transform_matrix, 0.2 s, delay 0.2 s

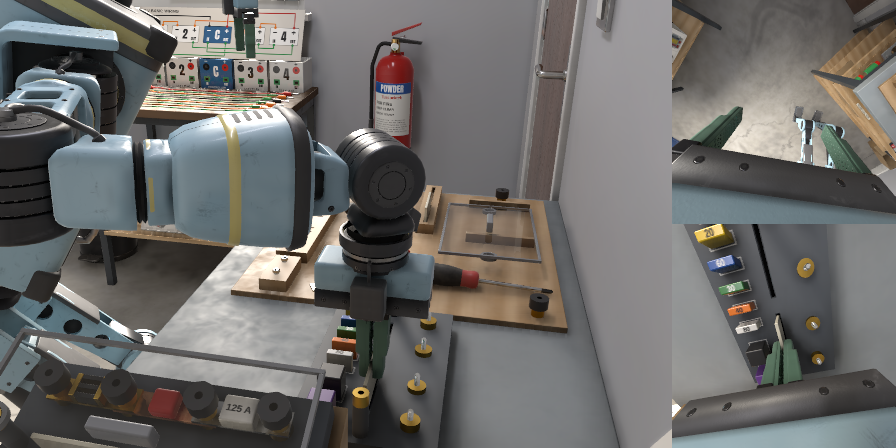R 344 -625 860, 0 0 -100, 85 -52 0, 3. L 418 369 1046, 0 0 -100, 0 -100 0, 110. Base. Camera 128 -1147 1255, 29 87 -39, 95 -32 0
right matrix: 0.521 0.853 -0.002 0.344 0.853 -0.521 0.001 -0.625 0.000 -0.002 -1.000 0.860; gripper: 0.003
left matrix: 1.000 0.001 0.000 0.418 0.001 -1.000 0.000 0.369 0.000 0.000 -1.000 1.046; gripper: 0.110
base: 0.000 0.000 0.000

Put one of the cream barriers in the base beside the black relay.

right matrix: 0.521 0.853 -0.002 0.344 0.853 -0.521 0.001 -0.625 0.000 -0.002 -1.000 0.849; gripper: 0.000
